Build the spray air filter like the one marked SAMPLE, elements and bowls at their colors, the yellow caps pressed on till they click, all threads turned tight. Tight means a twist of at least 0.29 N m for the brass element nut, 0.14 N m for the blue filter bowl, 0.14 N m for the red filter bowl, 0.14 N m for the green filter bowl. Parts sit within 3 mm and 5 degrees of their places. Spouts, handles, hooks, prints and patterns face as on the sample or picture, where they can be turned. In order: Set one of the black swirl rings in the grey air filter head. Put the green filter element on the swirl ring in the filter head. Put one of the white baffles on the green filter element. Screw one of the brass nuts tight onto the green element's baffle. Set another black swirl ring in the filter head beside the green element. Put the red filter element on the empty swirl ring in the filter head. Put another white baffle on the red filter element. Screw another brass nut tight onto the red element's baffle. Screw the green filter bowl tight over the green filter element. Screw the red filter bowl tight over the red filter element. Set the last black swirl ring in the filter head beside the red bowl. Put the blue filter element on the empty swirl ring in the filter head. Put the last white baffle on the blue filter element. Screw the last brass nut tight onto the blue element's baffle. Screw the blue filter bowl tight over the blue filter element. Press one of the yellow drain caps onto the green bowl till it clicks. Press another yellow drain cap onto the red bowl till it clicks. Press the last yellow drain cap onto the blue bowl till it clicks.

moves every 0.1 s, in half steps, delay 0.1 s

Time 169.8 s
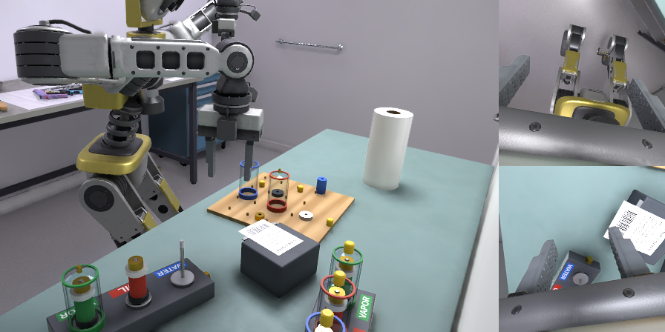C523 R498582427500600499600500496058e429531406 L485550564500600500501500400110e482508635

R560514584502444499500
R562516583502444499500e620622517
R562516585500442500500e616584531
R561516588500442500500e604544537
R553516576500442500500e582516533
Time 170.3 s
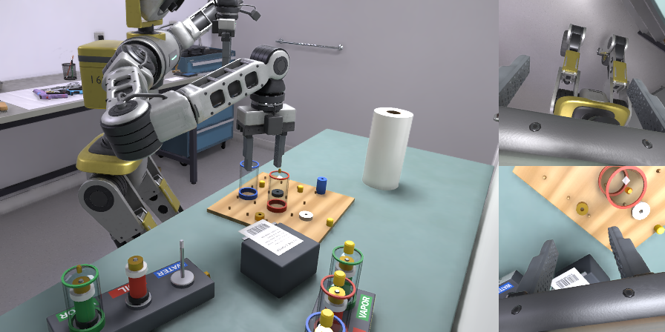C523 R515586450500600500587500549058e460556411 L485550564500600500501500400110e482508635

R542516560500444500500e561498527
R526514538502456499500e534488515
R514514519502472499500e512492505
R504512505501486497500e500498500
Re495500497
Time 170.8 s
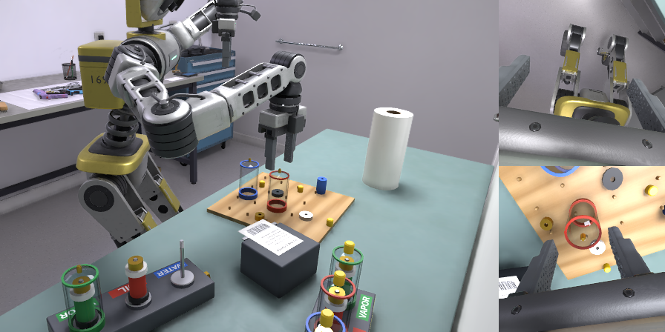C523 R522590460500600500565500576058e469555414 L485550564500600500501500400110e482508635

R500500500500500500500
hold
R500500500
R501506497
R503512497
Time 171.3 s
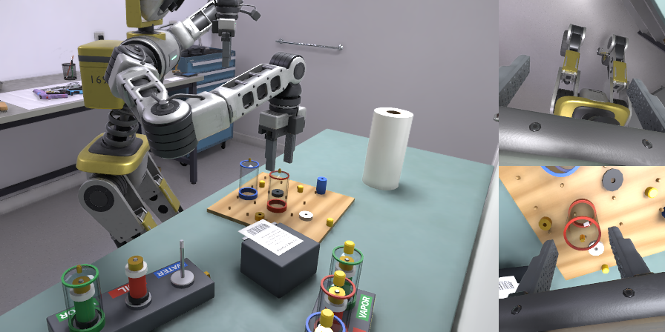C523 R522590460500600500564500576058e469555414 L485550564500600500501500400110e482508635

R504522499
R502532499
R500536500
R500534500
R500526500
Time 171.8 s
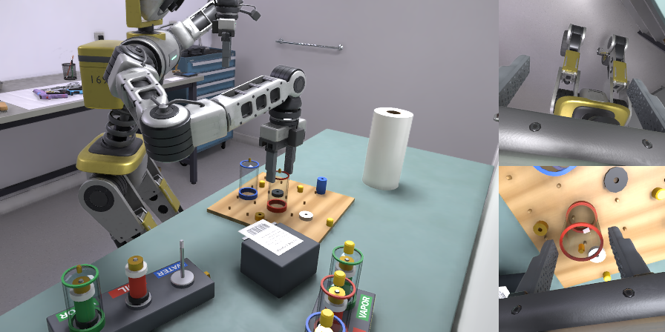C523 R522598459500600500565500576058e468558414 L485550564500600500501500400110e482508635

R500514500
R500506500
hold
hold
R500500500500500500482
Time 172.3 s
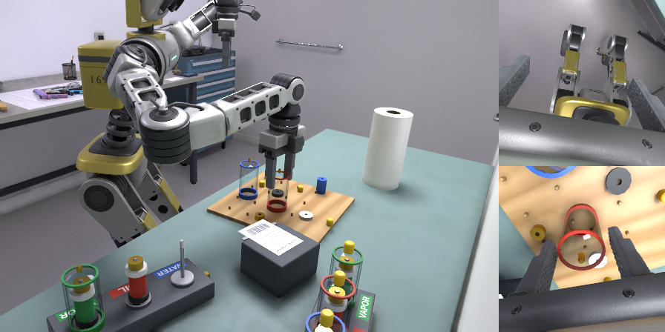C523 R522600459500600500565500576058e468558414 L485550564500600500501500400110e482508635

hold
hold
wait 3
R497476499500484500500
R493452492500466500500
R480438469500450500500
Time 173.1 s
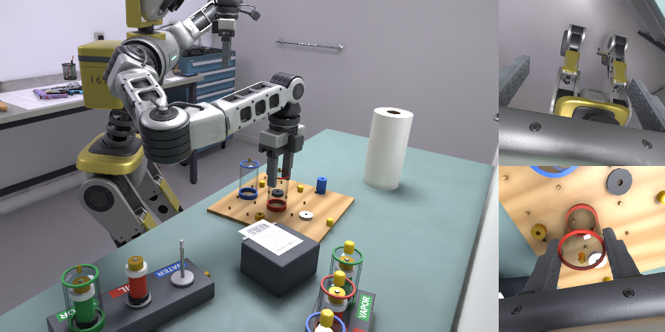C523 R522597459500600500558500582046e467556414 L485550564500600500501500400110e482508635

R464436444500438500500
R453446429500434500500
R449460424500432500500
R448470420500432500500
R445476417501432502500
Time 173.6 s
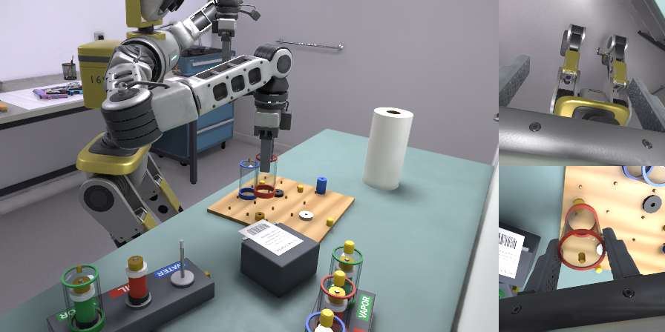C523 R511583442501600500502500600046e448546406 L485550564500600500501500400110e482508635

R445478417501432502500
R445480417500432500500
R445480417498432501500
R445480417498432501500e423472509
R446482414500432500500
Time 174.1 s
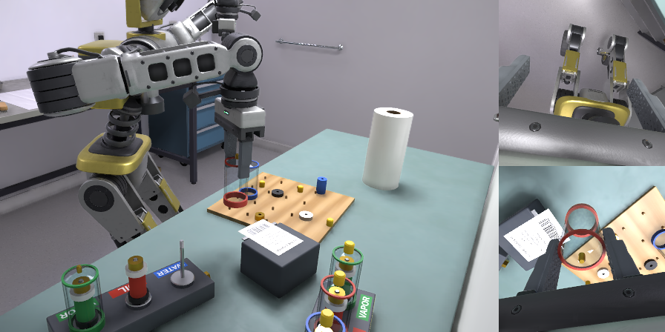C523 R495577419500600500442500581046e423534406 L485550564500600500501500400110e482508635

R445482417500432500500
R445480417500432500500
R445480417498430501500
R445482417498430501500
R447482416500432500500
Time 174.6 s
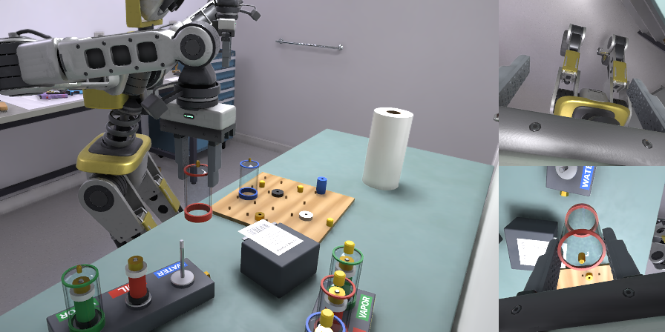C523 R480572395500600500404500529046e409530410 L485550564500600500501500400110e482508635

R445486417500432500500
R445490417498432501500e484486509
R452496427498430501500
R464504444498434501500
R479512467498450501500
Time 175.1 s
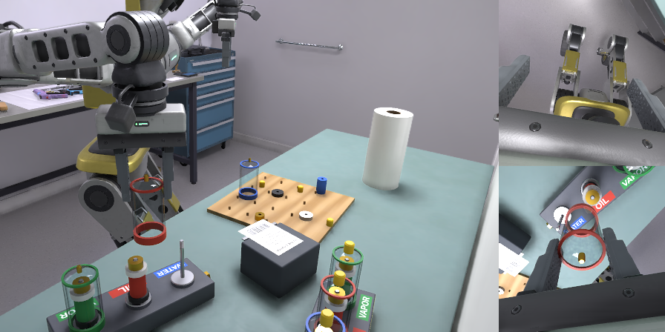C523 R465570374500600500406500466046e406529412 L485550564500600500501500400110e482508635

R491514484500468500500
R496510495500484500500
R500506500
R500502500
R500500500
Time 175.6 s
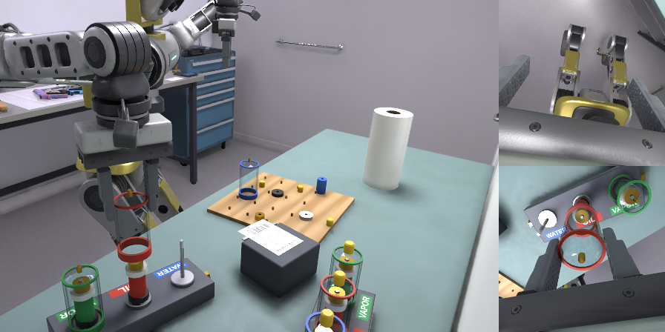C523 R463572371500600500415500448046e405529412 L485550564500600500501500400110e482508635

hold
hold
R500508500500490500500
R500518500500482500500
R500538500500478500500
R500558500500478500500
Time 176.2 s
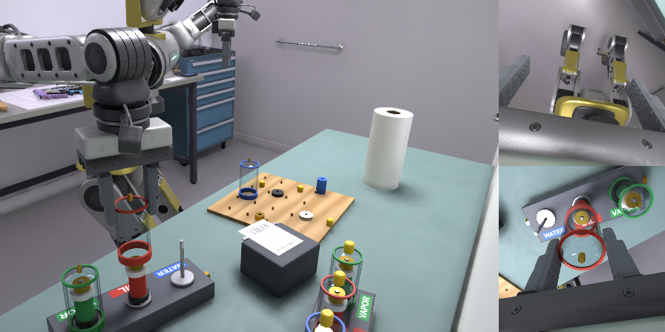C523 R463575370500600500420500440046e405530412 L485550564500600500501500400110e482508635

R500572500500478500500
R500572500500480500500
R500552500500486500500
R500530500e501510497
R500516500e501510497
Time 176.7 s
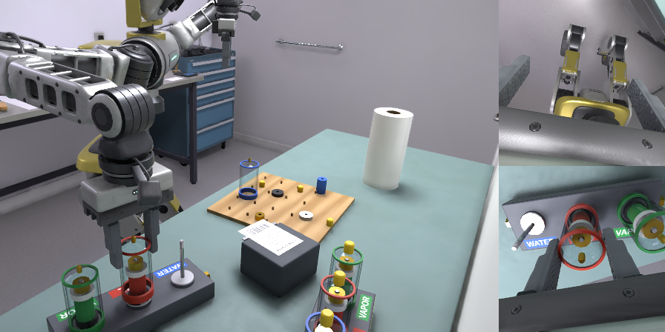C523 R463592370500600500431500427046e404532412 L485550564500600500501500400110e482508635

R500508500
hold
R500502500
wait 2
R500502500500544500500
R500502500500588500500
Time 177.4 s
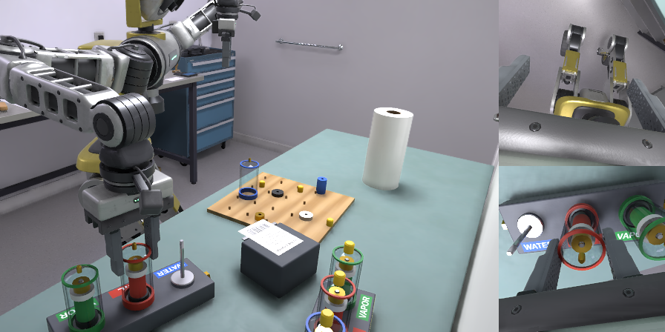C523 R463594371500600500428500431046e405532412 L485550564500600500501500400110e482508635

R500502500500604500500e502496499
R500502500500604500500
R500504500500604500500
R498504501500604500500e502496499
R498502501500604500500
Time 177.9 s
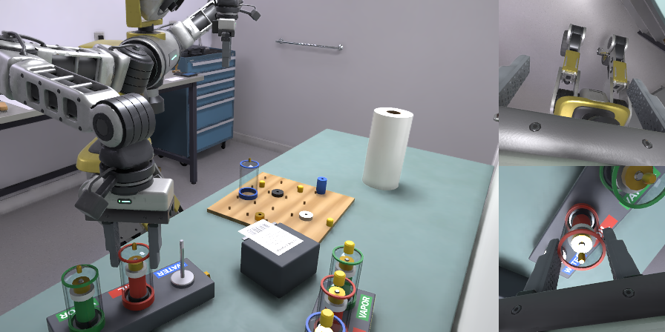C523 R463594371500600500402500521046e405531412 L485550564500600500501500400110e482508635

R498502501500602500500
R498502501501602502500
R498502501501604502500e502498499
R498502501501604502500
R498500501501604502500
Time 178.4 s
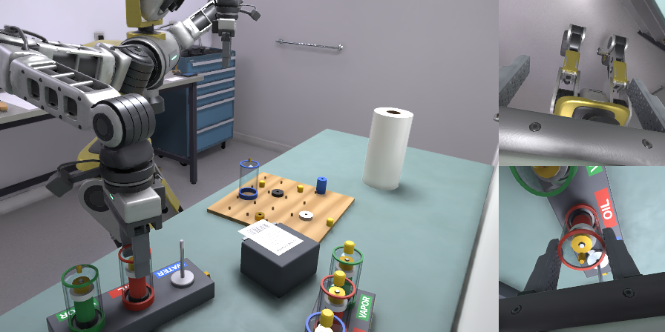C523 R463594370500600500463500593046e405529412 L485550564500600500501500400110e482508635

R498500501501604502500
R498500501501602502500
R498500501501602502500e503494501
R498500501500604500500
R498500501500604500500
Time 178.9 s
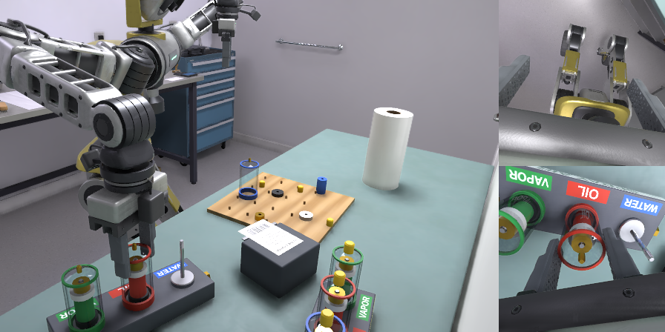C523 R463594370500600500557500582046e406526413 L485550564500600500501500400110e482508635

R498500501500604500500e504494499
R498500501502604499500
R498500501502604499500
R499500503500602500500
R499500503500602500500
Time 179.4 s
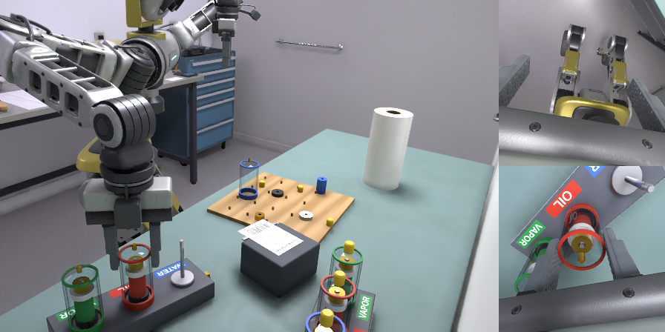C523 R463594370500600500600500498046e407523413 L485550564500600500501500400110e482508635

R499500503500604500500e504492501
R499500503500604500500
R500500500500604500500
R500500500500604500500
R500500500500602500500e505488503
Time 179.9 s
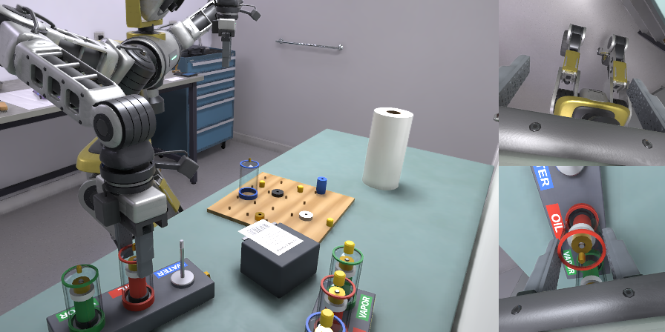C523 R463594370500600500553500415046e409519413 L485550564500600500501500400110e482508635

R500500500500602500500
R500500500500604500500
R500500500500596500500
R500500500500560500500e503494501
hold
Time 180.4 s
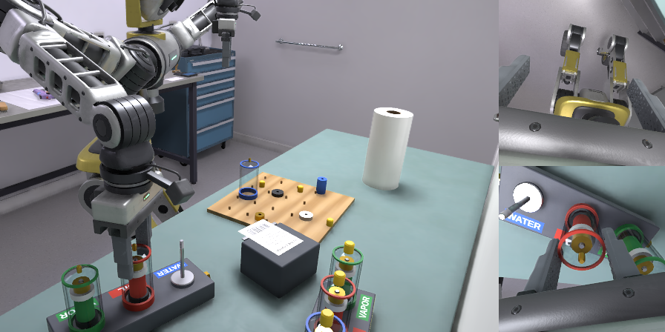C523 R463594370500600500465500406046e411515414 L485550564500600500501500400110e482508635

hold
hold
R500500500500500500512
hold
hold
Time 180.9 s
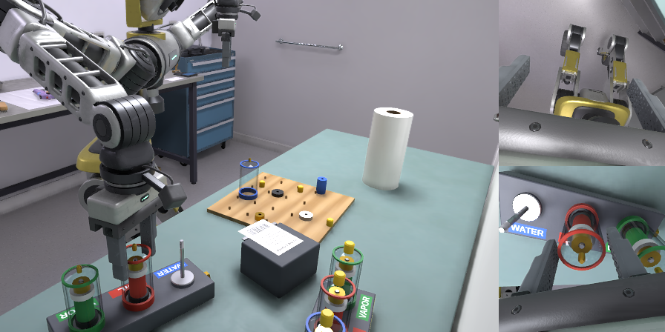C523 R463594370500600500462500408058e411516414 L485550564500600500501500400110e482508635

hold
R500500500500476500500
R500500500500434500500
R500500500500408500500
R500500500500400500500e489518497
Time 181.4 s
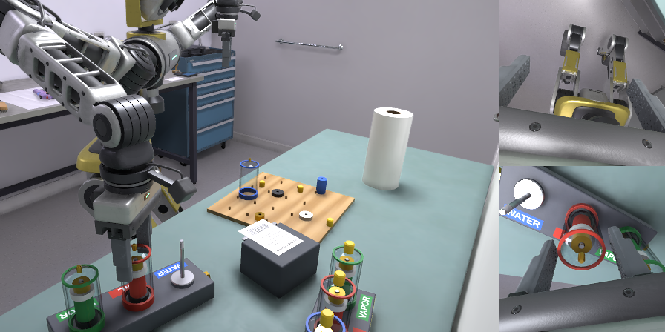C523 R463594370500600500503500400058e410517414 L485550564500600500501500400110e482508635

R500500500500396500500
R500500500500396500500
R500502500500398500500
R501502502500398500500e493516498
R500500500500396500500
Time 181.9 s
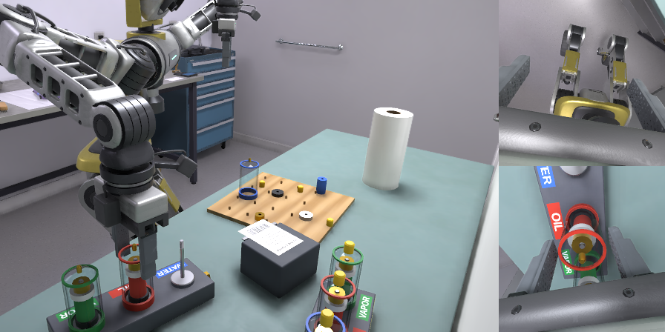C523 R463594371500600500585500447058e408521413 L485550564500600500501500400110e482508635

R500498500500396500500
R500500500500398500500e495514497
R500500500500398500500
R499500498500398500500
R500500500500398500500
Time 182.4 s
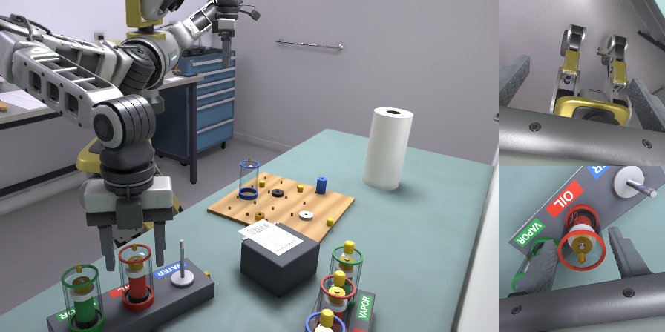C523 R463594370500600500591500541058e407524413 L485550564500600500501500400110e482508635

R500500500500396500500e495516497
R500500500500396500500
R500500500500398500500
R501500502500398500500
R500500500500398500500e497512499
